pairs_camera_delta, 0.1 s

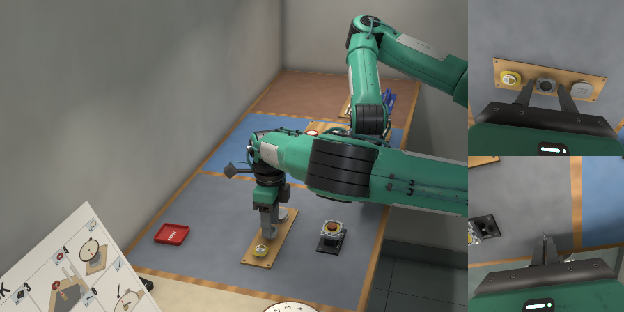R 323 101 1497, 4 89 45, 34 -43 83, 6. L 85 163 1405, 4 89 45, 34 -44 83, 50. Base. Camera 820, -4 -89 -45

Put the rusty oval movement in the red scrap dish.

R: position x=+0 y=+0 z=+0 rotation rx=+0.0 ry=+0.0 rz=+0.1 grip=-6 | L: position x=+10 y=-17 z=-11 rotation rx=+0.0 ry=-0.1 rz=+0.0 | base forward=+0 left=+0 turn_left=+0.0
